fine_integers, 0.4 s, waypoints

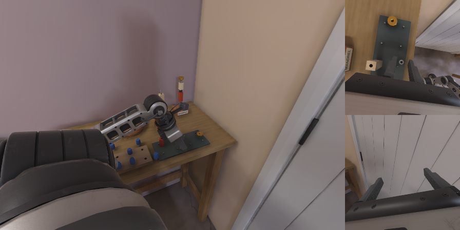R 338 -377 381, 92 35 -18, 39 -81 43, 110. L 367 408 46, 44 -11 -89, -25 -97 0, 30. Base. Head 55 33. Camera 91 73 465, 48 68 -55, 82 -57 0
33846,-37694,38062,21798,9378,19691,11000,36719,40779,4629,29779,-3788,7069,3038,0,0,0,9619,5826

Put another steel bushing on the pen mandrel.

33847,-37706,38055,21798,9375,19699,11000,36782,40888,2638,29785,-3772,7070,3037,-17,2,1,9616,5825
